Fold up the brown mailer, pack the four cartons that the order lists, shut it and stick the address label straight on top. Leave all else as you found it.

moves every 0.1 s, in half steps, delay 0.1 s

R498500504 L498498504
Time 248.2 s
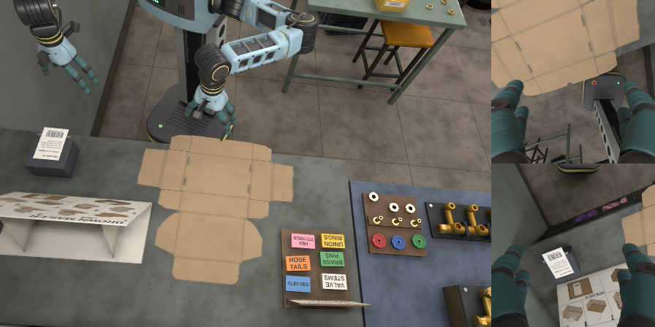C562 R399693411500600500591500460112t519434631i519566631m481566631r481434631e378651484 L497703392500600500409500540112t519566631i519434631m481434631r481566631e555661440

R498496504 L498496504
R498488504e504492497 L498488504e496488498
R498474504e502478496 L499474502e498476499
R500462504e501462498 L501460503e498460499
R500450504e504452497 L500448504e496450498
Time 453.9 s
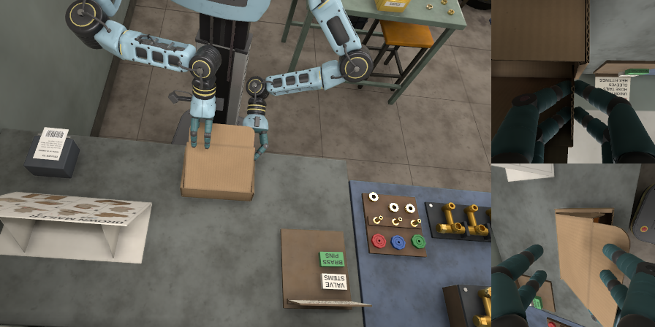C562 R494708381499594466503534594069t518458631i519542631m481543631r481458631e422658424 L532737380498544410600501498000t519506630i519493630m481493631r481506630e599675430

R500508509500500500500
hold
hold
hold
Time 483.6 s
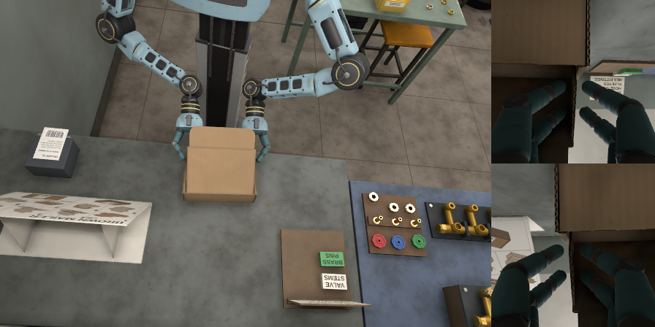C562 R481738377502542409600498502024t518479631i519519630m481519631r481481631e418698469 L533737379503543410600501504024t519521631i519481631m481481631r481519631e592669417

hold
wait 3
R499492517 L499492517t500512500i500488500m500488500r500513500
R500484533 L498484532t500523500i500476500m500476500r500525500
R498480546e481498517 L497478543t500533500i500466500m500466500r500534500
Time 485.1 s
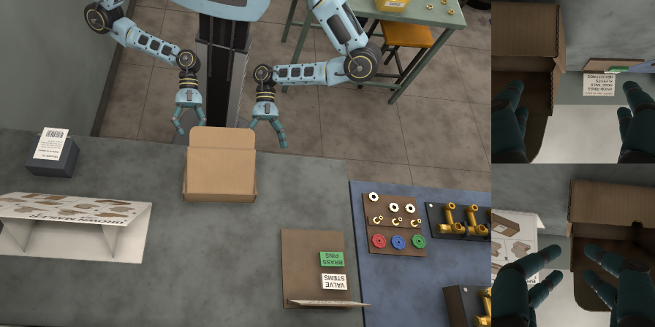C562 R480728401509549413598513517026t518479631i519521630m481521631r481479631e405694478 L548732390502545411600502503112t519566631i519434631m481434631r481566631e606661427

R506456554522450551500 L545472446546504506500
R519452525526442557500e481474433 L519464432556504509500
R530452497530436563500 L508460426560506509500
R540450477530432567500 L505458425561506511500
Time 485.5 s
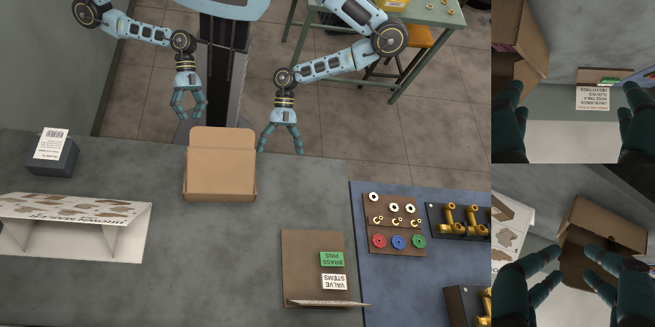C562 R481722407515562423583534544026t518479631i519521630m481521631r481479631e401690470 L554729381500566425600503503112t519566631i519434631m481434631r481566631e615646434

R544450468532430568500 L505458425561508511500
R548448465532430568500 L505458425562506514500
R546448464532432568500 L502458426562506514500
R544448468531434566500 L502458426562506514500
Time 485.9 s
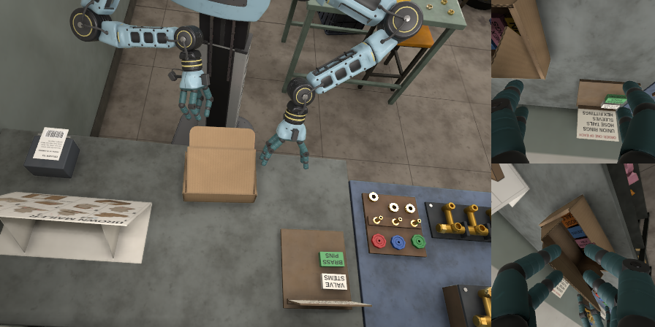C562 R489714402513581442541549577026t518479631i519521630m481521631r481479631e411684448 L556723368493588453600508501112t519566631i519434631m481434631r481566631e615641433

R538454472528442558500 L500460425563508512500
R526468482520460538500 L499460427563508512500e441486410
R512482493 L497462432558508512500e429490407
R502492501504492506500 L496468454540504508500e442496430
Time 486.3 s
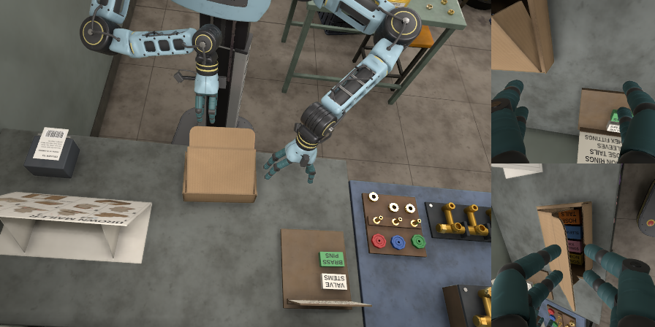C562 R495708397501591458499543591026t518479631i519521630m481521631r481479631e421677435 L557717354485599492599515502112t519566631i519434631m481434631r481566631e606639419

L494480480522502506500
L497492496
hold
hold
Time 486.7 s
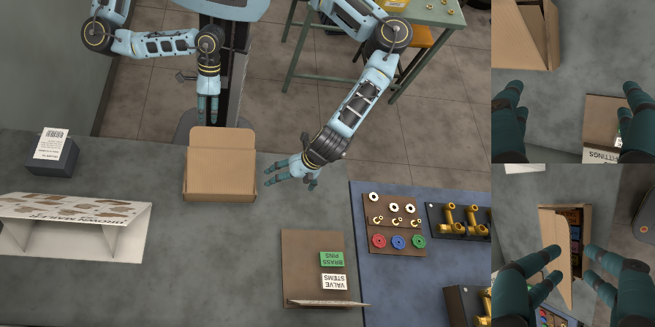C562 R495707397501591458498542591026t518479631i519521630m481521631r481479631e422676435 L556714351482598502598518503112t519566631i519434631m481434631r481566631e603639414

hold
hold
L496498503
R495500502 L496498505
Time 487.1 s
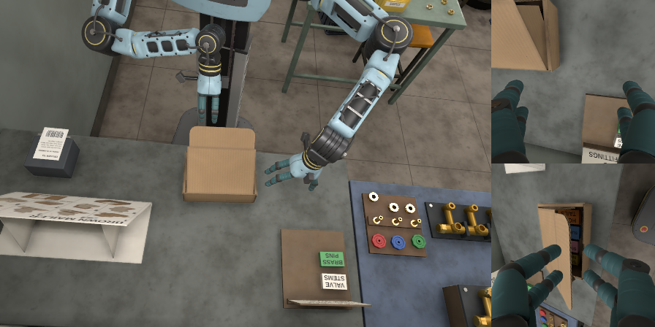C562 R495707397501591458498542591026t518479631i519521630m481521631r481479631e422677435 L556714351482598502598518503112t519566631i519434631m481434631r481566631e602639414

hold
R497500501
hold
hold
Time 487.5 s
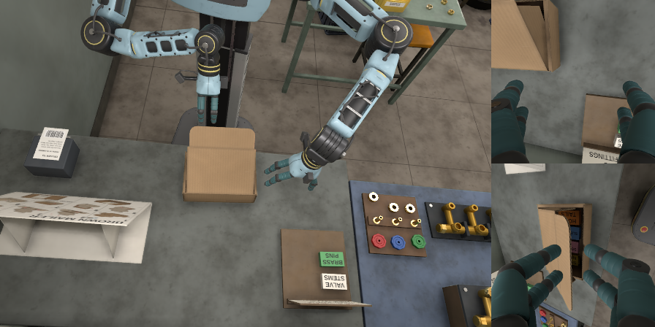C562 R495707397501591458498542591026t518479631i519521630m481521631r481479631e421677435 L556714351482598502598518503112t519566631i519434631m481434631r481566631e603639414

hold
hold
R497498496t500504500i500496500m500496500r500504500 L478522481
R497496488 L459546461
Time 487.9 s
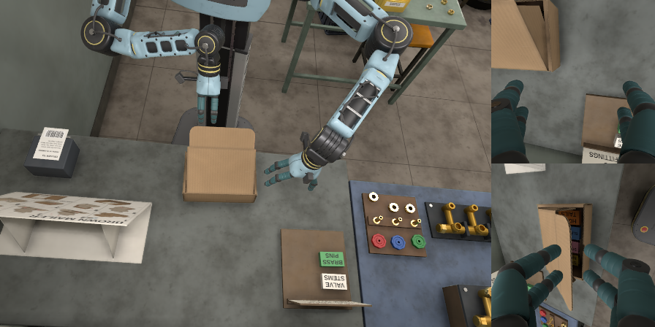C562 R495707397501591458498542591022t518481631i519519630m481519631r481481631e421676435 L554716350482598502598518503112t519566631i519434631m481434631r481566631e602639413

R496496480t500504500m500496500r500504500 L437564450
R495496478t500504500i500497500m500496500r500504500 L425568453
R497498479t500504500i500497500m500496500r500504500 L414566466498500499500
R498498481t500504500i500497500m500496500r500504500 L407562476
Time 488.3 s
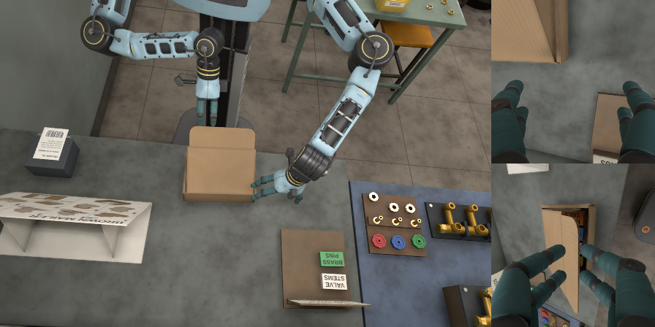C562 R494707392501591458498542591013t518486631i519515630m481514631r481485631e422675434 L542728342482598503598518502112t519566631i519434631m481434631r481566631e588645404

R498502481t500504500i500497500m500496500r500504500 L404560483e407534462
R497506483t500504500i500497500m500496500r500504500 L402558487
R497510483t500504500i500497500m500496500r500504500 L407564491
R499512484t500504500i500502500m500496500r500504500 L410570497
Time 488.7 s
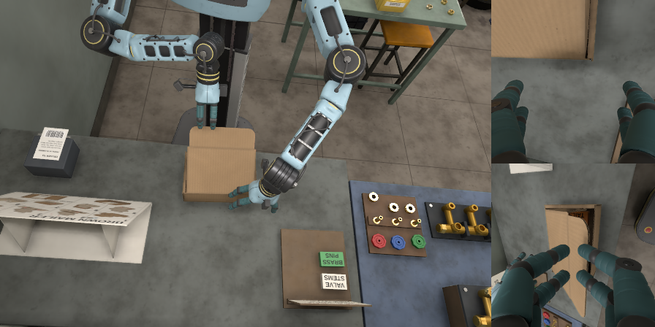C562 R494708389501591458498542591006t518490631i519512630m481510631r481489631e422675433 L528737339482598503598518503112t519566631i519434631m481434631r481566631e573652399

R500514487t500504500m500496500r500504500 L420578504
R499516488t500504500m500496500r500504500 L432578512
R499518493t500504500m500496500r500504500 L456560519
R499518497t500505498i500491497m500491496r500509496 L476534522
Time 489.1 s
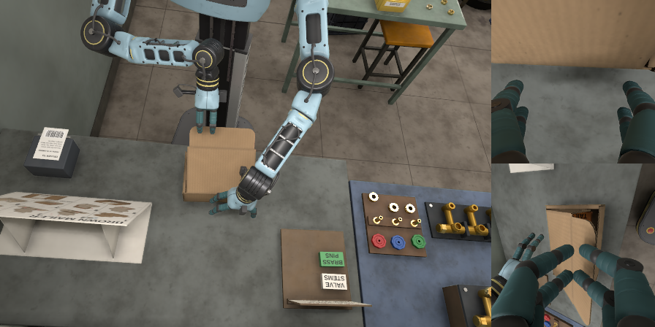C562 R494711386501591458498542591004t518495631i519515630m481507631r481493631e422675433 L516750340482598503598518503112t519566631i519434631m481434631r481566631e559660399

R499522506t500513492i500476489m500478487r500522487 L492514521
R500524513t500520487i500466480m500467476r500533476 L499504517
R499530520m500467476r500533476 L500500513
R498534523498500499500t500512493i500479488m500476484r500524484
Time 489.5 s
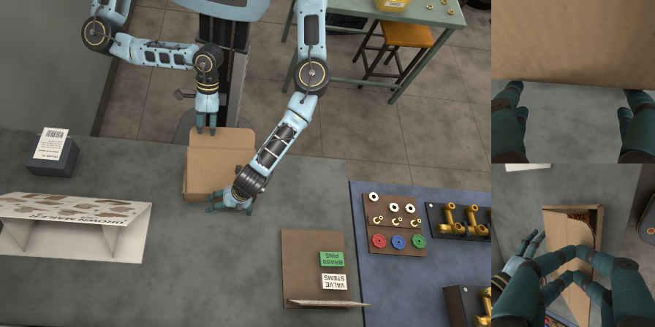C562 R494716388501591458498542591000t518498629i519508629m481505630r481495630e422676435 L515752343482598502598518502112t519566631i519434631m481434631r481566631e560661399

R498538528496500500500t501506496i500488494m500485491r500515491
R498538528491500500500t501499500i500498499m500495497r500505497
R499538526489500499500t500497501i500503501m500499499r500501499
R499540526487500500500t500497501m500499499r500501499
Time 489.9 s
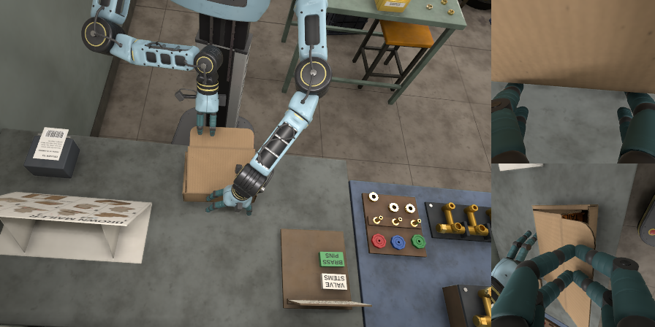C562 R494722392501589454498546589000t519495630i519509629m481506630r481493630e420679438 L515752343482598502598518503112t519566631i519434631m481434631r481566631e561661399

R499542526485500499500m500499499
R500540524482500500500t500508495i500488494m500485491r500515491
R499528517t500518489i500475484m500473480r500528480
R498514508492500498500t500521486i500471479m500468474r500532474
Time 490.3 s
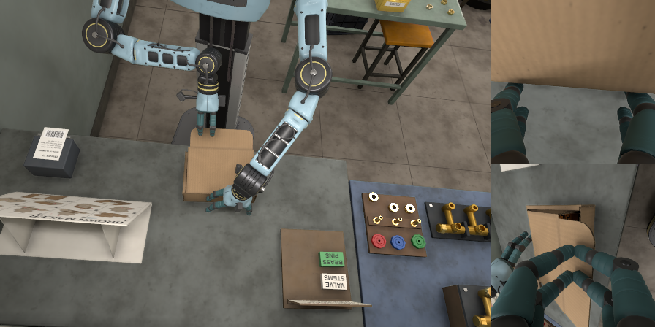C562 R494728395501584446498554584000t519496628i519507628m481505629r481495629e419682441 L515752343482598502598518502112t519566631i519434631m481434631r481566631e561661399

R498504504t500515491i500479486m500476482r500524482
Rt500495503i500507504m500506502r500495502
Rt500494503m500506503r500494503
Rm500506503r500494503
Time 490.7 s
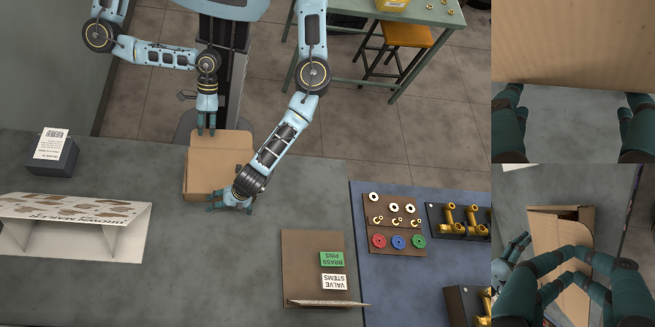C562 R494729395502584445499555584001t519492630i519510630m481509630r481491630e419682441 L515752343482598502598518502112t519566631i519434631m481434631r481566631e561661399

Rt500499501i500503502m500503501r500497501
Ri500501501m500500501r500500501
R501498503t500502500i500499501m500498500r500502500 L501496503
R503498504t500498500i500498501m500503500r500498500
Ri500498500m500503500 L501496503
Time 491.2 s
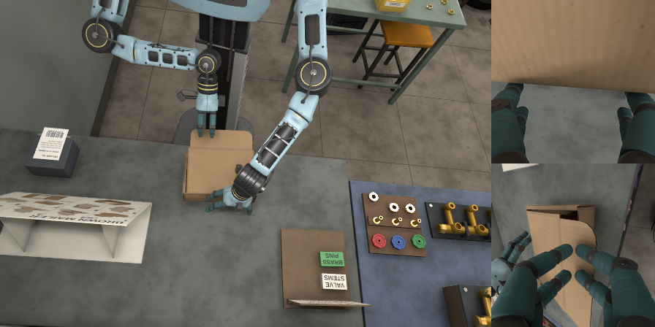C562 R495728395502584445499555584002t519491631i519509631m481510631r481489631e419682441 L516752343482598502598518503112t519566631i519434631m481434631r481566631e561661399

Rt500498500i500496500m500502500r500498500
R498500504i500500499m500500499r500501500
Rt500510495i500486492m500485493r500516492
Rt500519489i500473482m500472483r500529482
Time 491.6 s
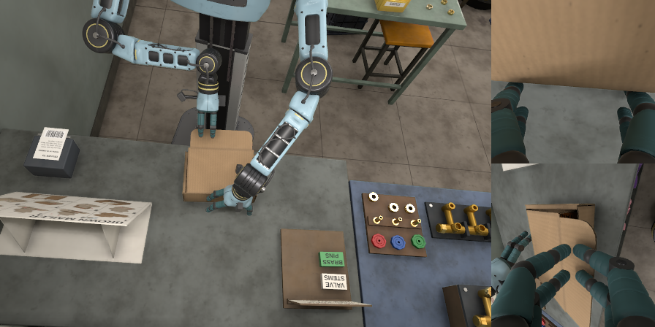C562 R495729395502584445499555584000t519492630i519506629m481508629r481492630e419682441 L516752343482598502598518503112t519566631i519434631m481434631r481566631e561661399

R501506503t500523485i500467475m500467476r500534475
R505518504497500501500t500516490i500476483m500477484r500524484
R507530508493500501500t500510495i500485491m500486492r500515491
R509536509491500500500t500503498i500494496m500495497r500506496
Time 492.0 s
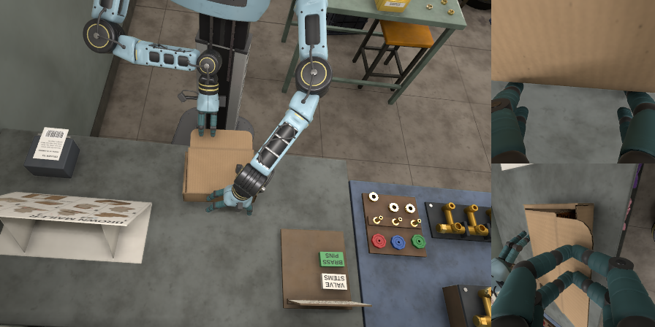C562 R495732396501583444498556583000t519494629i519504628m481505628r481494628e420683442 L516752343482598502598518503112t519566631i519434631m481434631r481566631e561661399

R509538509489500499500t500497501i500503501m500504501r500497501
R508538511487500498500t500497501i500503501m500504501r500497501
R507538512487500500500
R509538513485500499500t500503498i500495497m500496498r500505497
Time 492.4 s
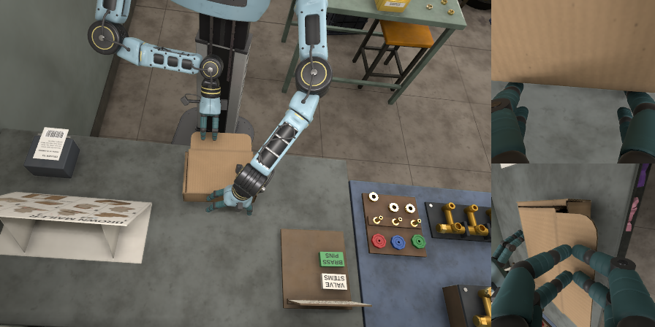C562 R497738397501579439499561579000t519491630i519507629m481507628r481491629e421686444 L516752343482598502598518503112t519566631i519434631m481434631r481566631e561661399

R509538513480500499500t500514493i500481488m500482489r500520488
R507540512471500500500t500522487i500470478m500471479r500531478
R506540512462500500500t500515491i500478485m500479486r500523485
R503542508456500499500t500508496i500487492m500488493r500514492
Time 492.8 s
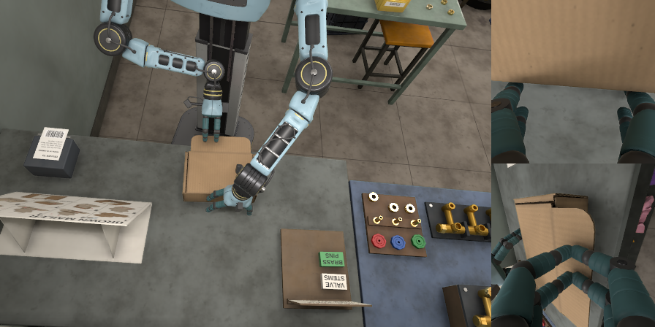C562 R498744398501569428499573569000t519494628i519504627m481504627r481494628e424689447 L516752343482598502598518502112t519566631i519434631m481434631r481566631e561661399

R503540508457500497500t500502500i500496498m500497499r500505498
R500538509463500498500t500496502i500505502m500507503r500495502
R499532511470500499500t500496501i500506502
R498528513476500500500
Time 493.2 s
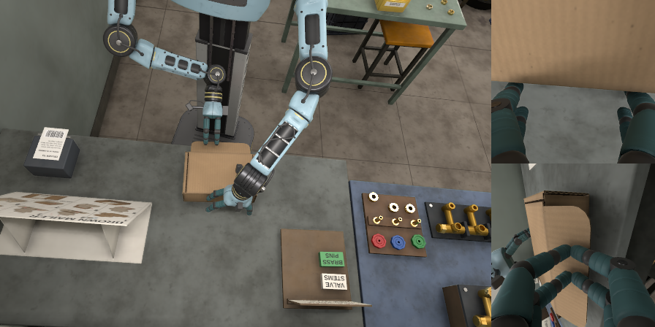C562 R499750399502551414500586551000t519490630i519504627m481505627r481490629e428693451 L516752343482598502598518502112t519566631i519434631m481434631r481566631e561661399

R498522513482500500500t500503498i500499499m500501500r500505497
Rt500514493i500485491m500486492r500521488
Rt500522487i500474481m500475482r500532477
Rt500518489i500478484m500479485r500527481
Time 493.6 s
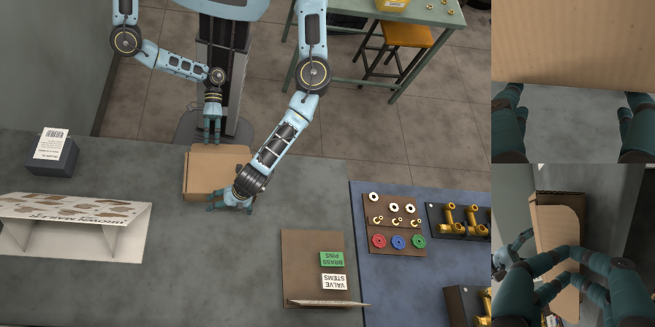C562 R499752401502543410500590543000t519492628i519501625m481502625r481492628e430694453 L516752343482598502598518502112t519566631i519434631m481434631r481566631e561661399

Rt500512494i500487491m500488492r500519488
Rt500505498i500496498m500497498r500510495
Rt500499501i500505503m500506503r500500499
Rt500496502i500509504m500510504r500496502
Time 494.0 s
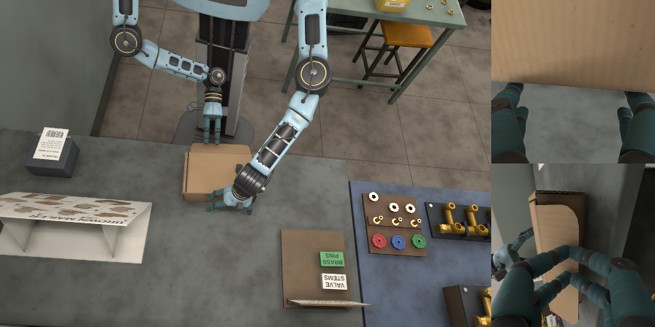C562 R499752401502543410500590543000t519490629i519503626m481504626r481491628e430694453 L516752343482598502598518502112t519566631i519434631m481434631r481566631e561661399

hold
Rt500501499i500503501m500504501r500502499
Rt500513493i500487492m500488493r500519489
Rt500522487i500475482m500475483r500531478
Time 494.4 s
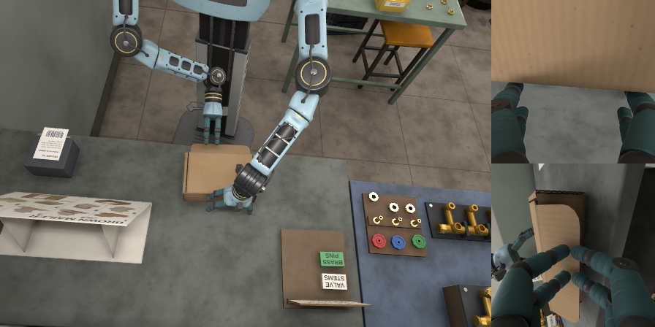C562 R499752401502543410500590543000t519491628i519503626m481504625r481492628e430694453 L516752343482598502598518503112t519566631i519434631m481434631r481566631e561661399

Rt500519489m500478485r500527481
Rt500511494i500486491m500487492r500518489
Rt500505498i500495497m500496498r500510495
Rt500499501i500504502m500505503r500500501
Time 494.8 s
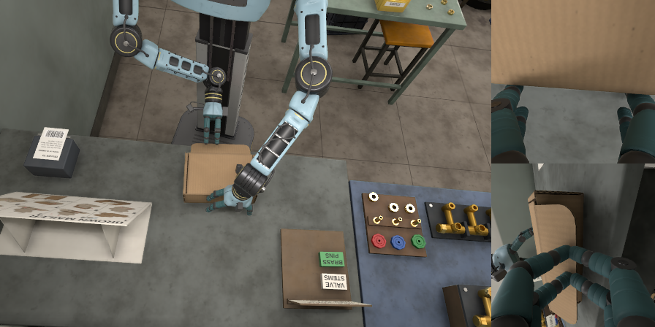C562 R499752401502544410500590544000t519492628i519502625m481503624r481493627e430694453 L516752343482598502598518503112t519566631i519434631m481434631r481566631e561661399

Rt500495502i500509504m500510504r500495502
Rt500496502m500510504
Rt500501500i500502501m500504502r500502499
Rt500513494i500486493m500488494r500518490
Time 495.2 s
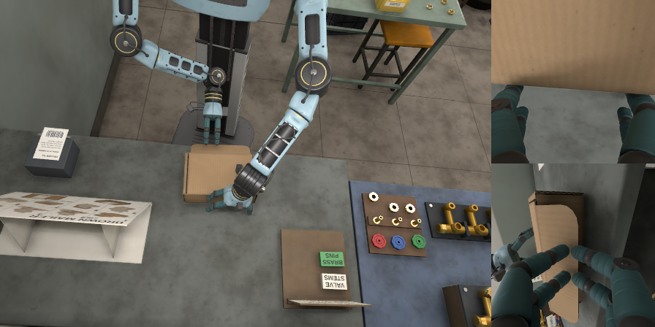C562 R499752401502544410500590544000t519490629i519505626m481506626r481490628e430694453 L516752343482598502598518503112t519566631i519434631m481434631r481566631e561661399

Rt500522487i500474482m500475483r500531479
Rt500518489m500478485r500527481
R498500499t500511494i500485491m500487492r500518489
Rt500505498i500494497m500496498r500509495
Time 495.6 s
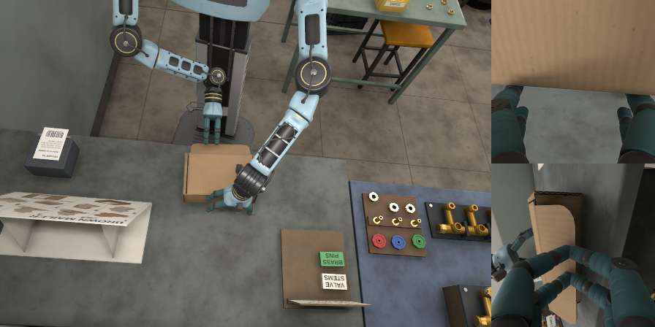C562 R499753401502544410500590544000t519492628i519502625m481503624r481493627e430694453 L516752343482598502598518503112t519566631i519434631m481434631r481566631e561661399

Rt500498501i500504502m500505503r500500501
Rt500495503i500509504m500510505r500494503
Rt500496502
Rt500502500i500501501m500504502r500501499
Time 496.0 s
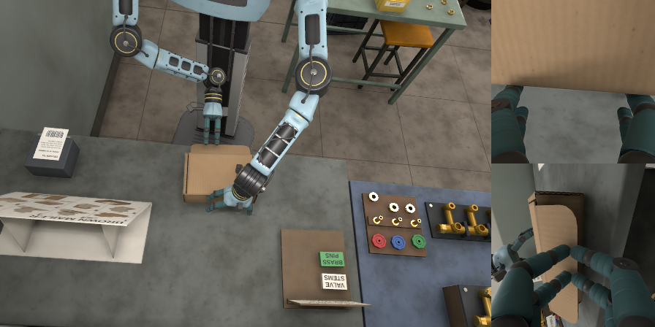C562 R499752400502544410500590544002t519488630i519506627m481506626r481488630e430694453 L516752343482598502598518503112t519566631i519434631m481434631r481566631e561661399

Rt500514493i500485492m500487493r500519489
Rt500523486i500473481m500475482r500531478
Rt500519488i500476483m500478484r500527481
Rt500512494i500485491m500487492r500518489
